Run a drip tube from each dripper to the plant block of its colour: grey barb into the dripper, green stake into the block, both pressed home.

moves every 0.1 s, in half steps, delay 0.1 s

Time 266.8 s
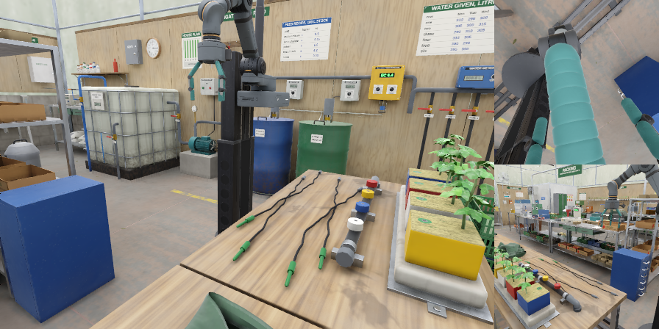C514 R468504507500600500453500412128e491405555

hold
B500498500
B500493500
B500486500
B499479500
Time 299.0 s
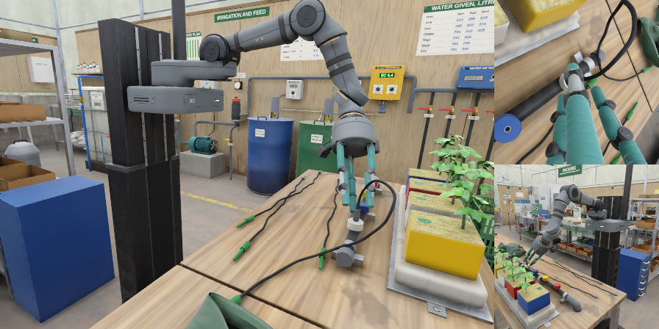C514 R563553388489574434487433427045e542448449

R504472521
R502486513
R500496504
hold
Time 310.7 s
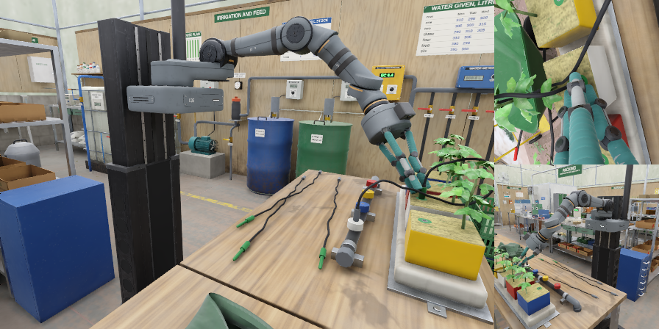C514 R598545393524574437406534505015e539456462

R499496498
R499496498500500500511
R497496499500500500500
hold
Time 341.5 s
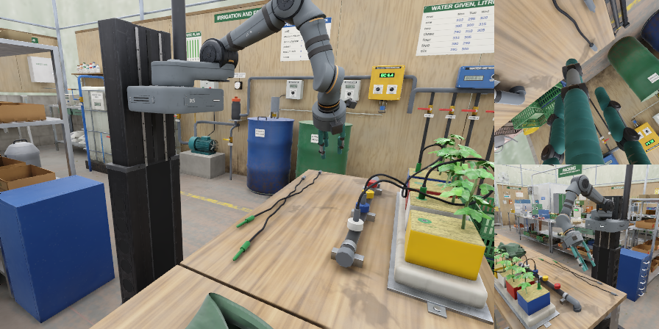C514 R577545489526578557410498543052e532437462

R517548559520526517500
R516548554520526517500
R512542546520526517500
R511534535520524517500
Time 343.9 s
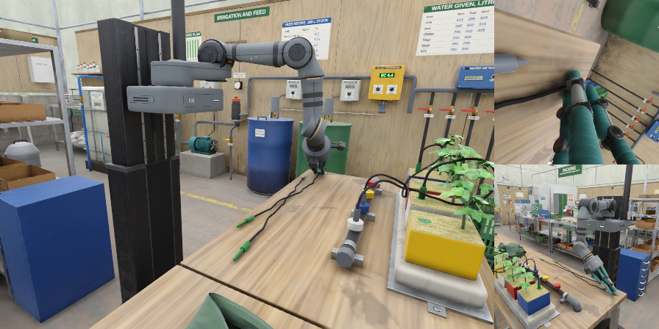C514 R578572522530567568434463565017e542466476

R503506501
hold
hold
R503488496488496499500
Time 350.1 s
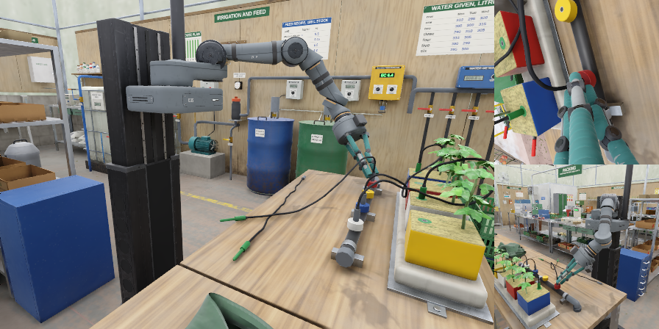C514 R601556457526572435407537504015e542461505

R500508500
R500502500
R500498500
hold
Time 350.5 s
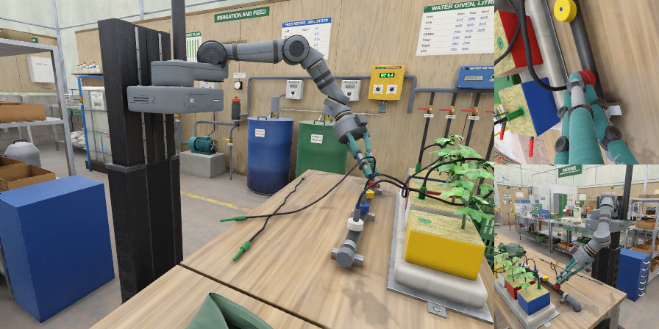C514 R601556457525574437407535505015e542459504

R500498500500500500511
hold
hold
hold
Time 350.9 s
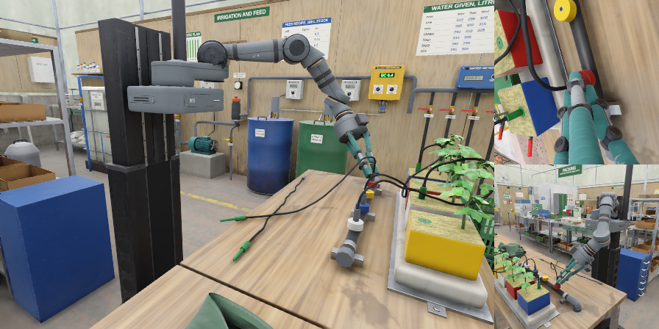C514 R601555457524574437407535505019e542458504

R498498501500500500514
R496486509
R492472520500500500517
R489464528
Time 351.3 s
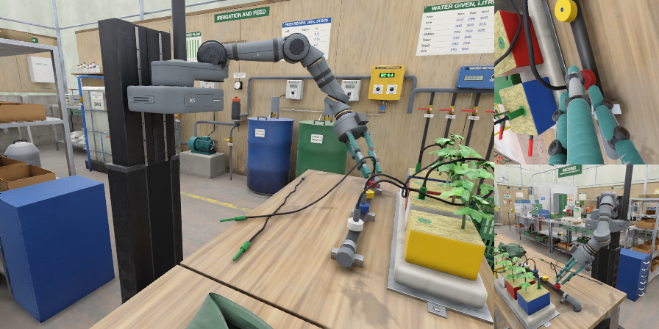C514 R601554458525574437407535505037e542457504

R489464528
R492472520
R495484512
hold
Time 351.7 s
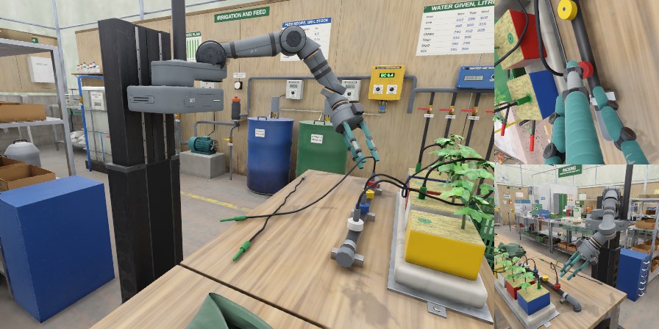C514 R599547463525574438407535505046e539450508

hold
hold
hold
R492488506505492511506
R481472512511484521500
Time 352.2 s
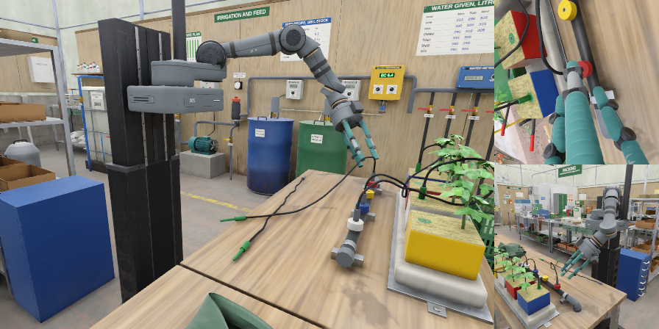C514 R599546464524574437407535505047e539450509

R463456512514480527500
R445450510513478529500
R431454501513478529500
R424466487515478530500
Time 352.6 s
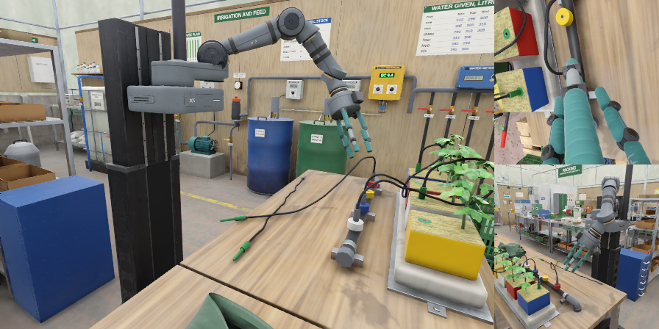C514 R591538466519583447402518494052e535436505

R421478473515478530500
R422488466515478530500
R422494461514478531500
R423498459514478531500
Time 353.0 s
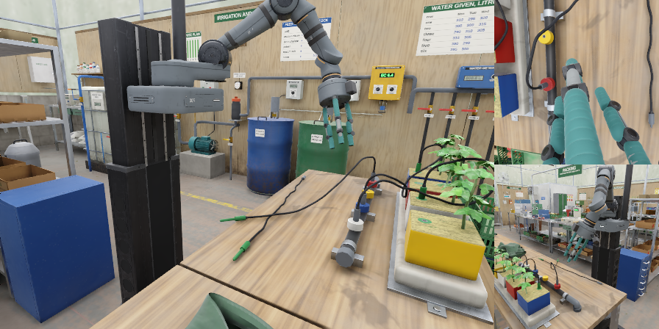C514 R575532462509590458402499478053e529422497

R424500456516478532500
R426500457516478532500
R426500457514478531500
R426500457514480531500
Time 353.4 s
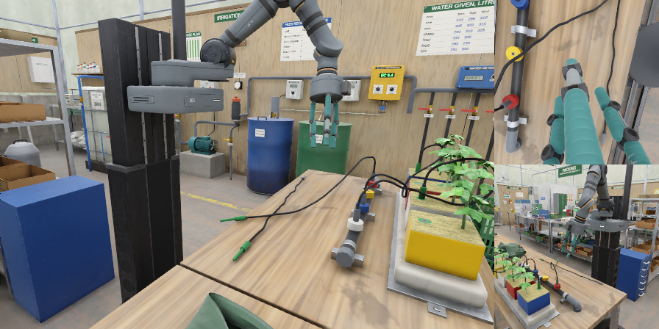C514 R559532453494595468410481461053e527417485

R426500457515480530500
R428504456515478530500
R429510458513478529500
R432516458513478529500
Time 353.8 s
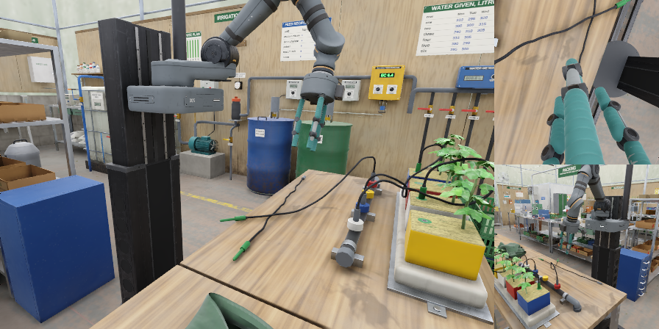C514 R543532444478594476423468445053e526416473

R435524461514478531500
R437532460515478530500
R441540463515478529500
R446544465513478529500
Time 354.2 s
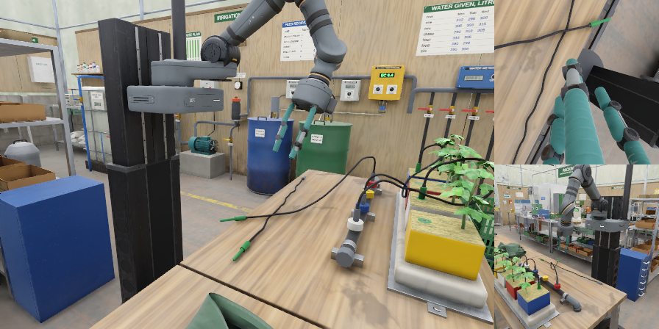C514 R529537435461590480442459430052e529421462

R451550469513478529500
R455556469512478528500
R458560470514476527500
R462558474515476529500
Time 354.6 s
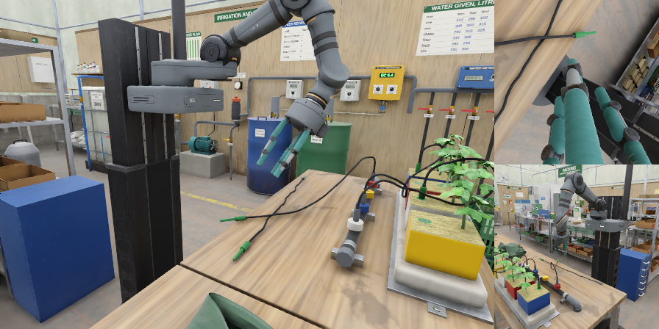C514 R518548428445582481464457418052e536434452

R469548480513478529500
R478538482511478526500
R486526487510484520500
R492516493506490512500
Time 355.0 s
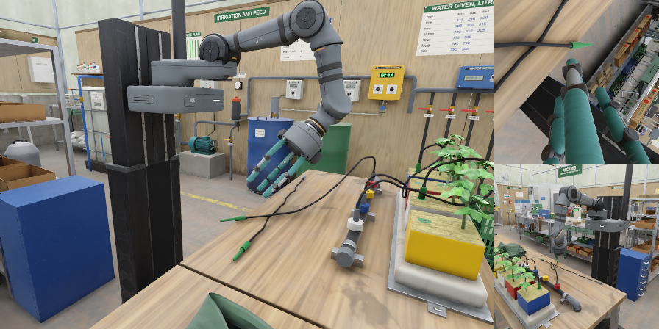C514 R511559423432570479487461409052e542452447

R496508497503494505500
hold
hold
R495506489500500500472
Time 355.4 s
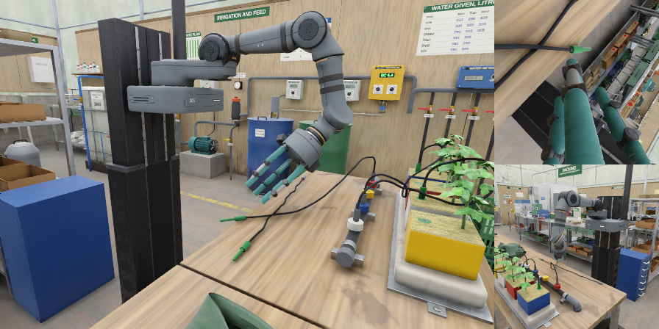C514 R510561422429567478494463407053e543456447

R487512475
R482520464
R480524461499502498500
R477530464
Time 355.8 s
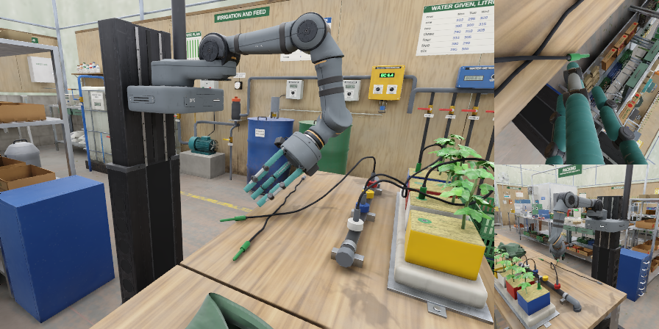C514 R508563418429567478494463407039e542459443

R476532470
R478532480
R483526488500502500500
R488518495
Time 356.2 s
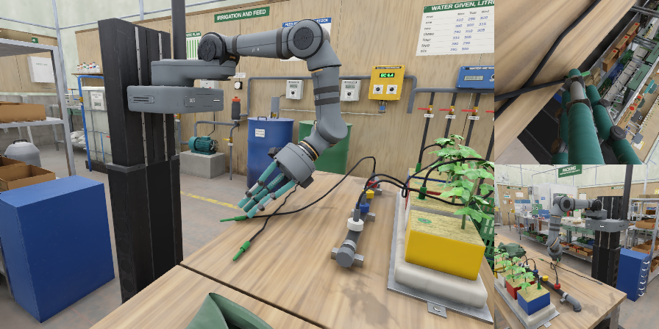C514 R503570411429567478493463407025e540464436

R493512499499500498476
R497508499
hold
R497508495
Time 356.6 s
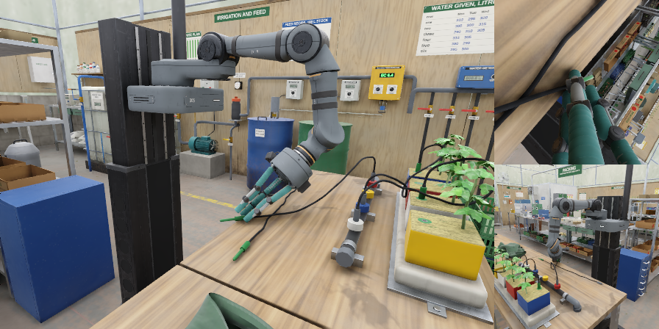C514 R501572411429567479492462408019e539466435

hold
hold
hold
R504486495497506490500
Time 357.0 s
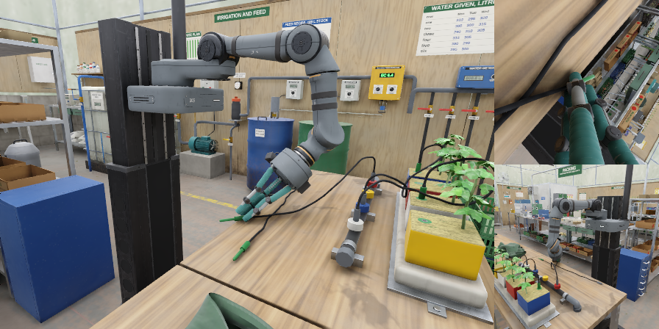C514 R501572411429567479492463408015e539467435

R511460495492512479500
R519424497492516475500
R528400502491518473500
R536394504489520474500
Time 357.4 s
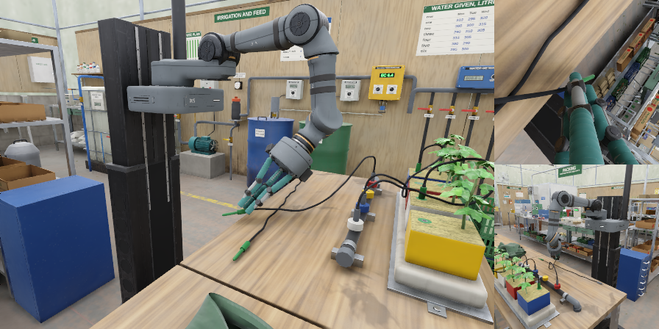C514 R504564410436575480481460410015e536453434

R541398506490520476500
R552408509490520476500
R563418513492520475500
R575434516491520473500
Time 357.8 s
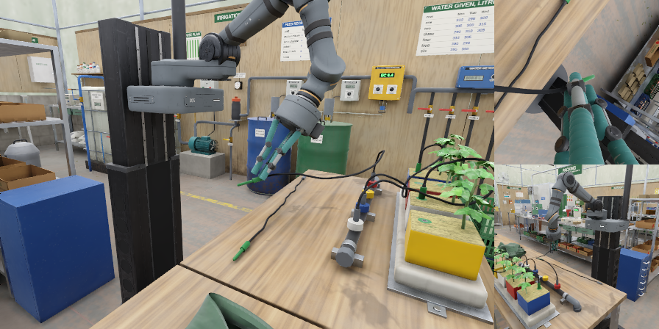C514 R513543411450585482461460417015e527428440

R585450517491520473500
R588466518489518474500
R589478520491518473500
R590484522490518471500
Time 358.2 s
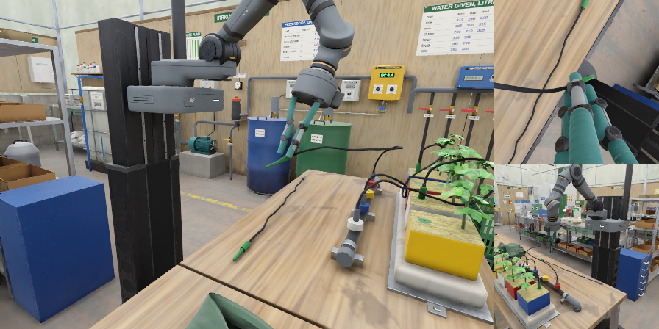C514 R530531415465592481442463427015e523418448

R589486520490518471500
R589486520490518471500
R587486521490518471500
R586488524490518471500
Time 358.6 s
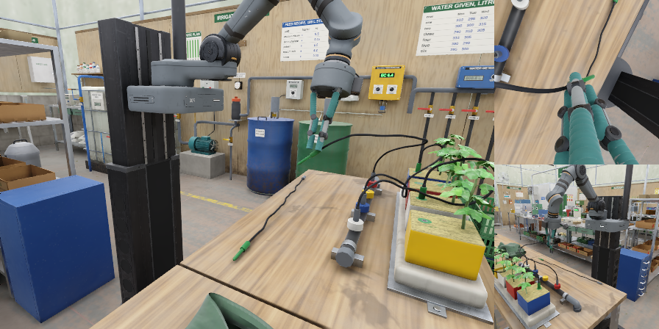C514 R549528419481596478426472439015e524417455

R585488522490518471500
R586490519490518471500e511510539
R586490515490518471500
R586492510488518472500
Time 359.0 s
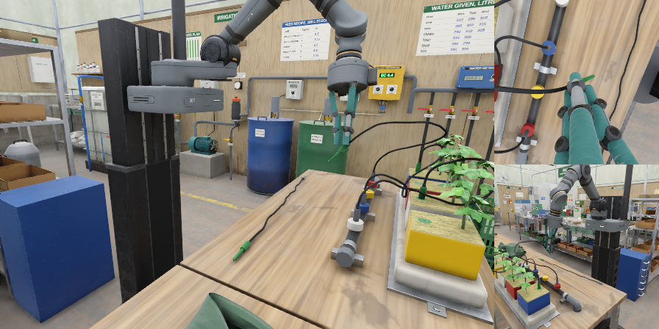C514 R567525424498596473414484452015e527418463

R588492505487518471500
R587494498487518471500
R587494494490518471500
R584496489490518471500
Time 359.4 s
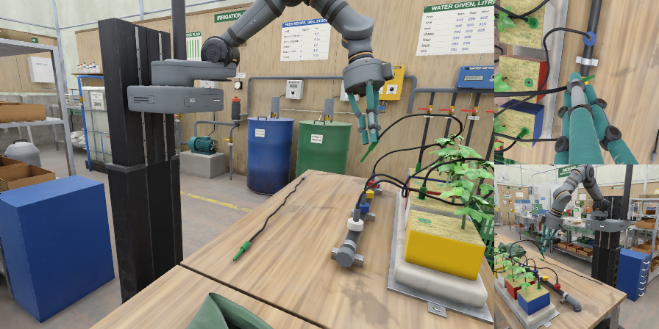C514 R586524425513592464406499466015e531422469

R584500484488516472500
R581504483487518471500
R578510485487518471500
R562516489487518471500
